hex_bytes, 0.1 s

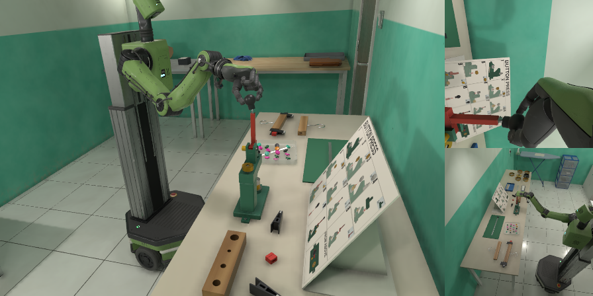R 66 247 895, 5 52 -85, 97 -23 -8, 17, tips 15 25 124, 16 68 125, 7 45 63, -10 43 56. Base. Camera 574, -2 41 91, 100 6 0

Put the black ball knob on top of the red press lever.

800805809800800800FCC800800800800800800800800800800800800800800800
